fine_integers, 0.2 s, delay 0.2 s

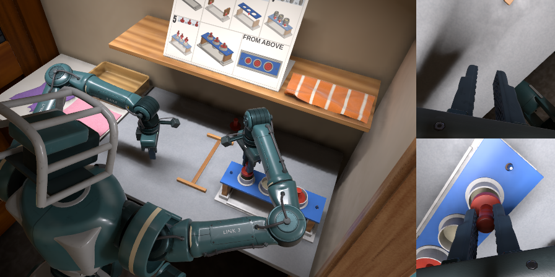R 430 -323 177, -1 0 -100, 64 77 -1, 19. L 361 1 135, 0 0 -100, -90 -43 0, 20. Base. Camera -222 -481 1012, 62 29 -73, 45 -89 3
43001,-32319,17697,-10613,-29440,30,1875,36066,134,13530,26578,-16726,-66,2014,0,0,0

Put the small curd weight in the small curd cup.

42843,-32434,17083,-10601,-29442,40,50,36065,148,13530,26577,-16720,-66,2014,-3,7,1
